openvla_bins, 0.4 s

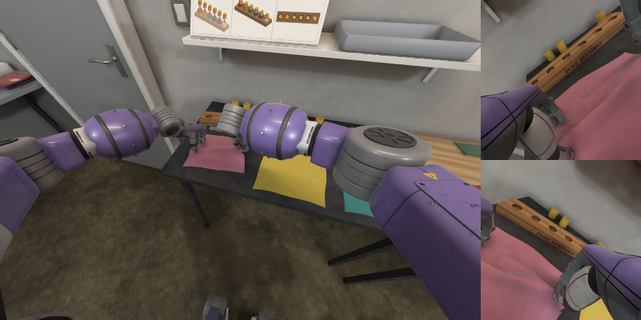R -3 -52 617, 0 64 77, 28 -74 61, 0, tips 16 44 122, 18 56 125, 4 48 125, -12 47 122. L -176 -61 681, 0 64 77, -28 74 -62, 42, tips 15 -18 124, 21 -75 126, 4 -76 126, -13 -76 121. Base. Head 15 50. Camera 513, 0 -64 -77

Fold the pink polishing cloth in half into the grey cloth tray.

128 128 128 128 128 128 0 128 128 128 128 128 128 128 128 128 128 128 128 128 135 136 128 128 128 113 128 128 128 128 128 128 128 128 128 128 128 128 128 128 128 128 128
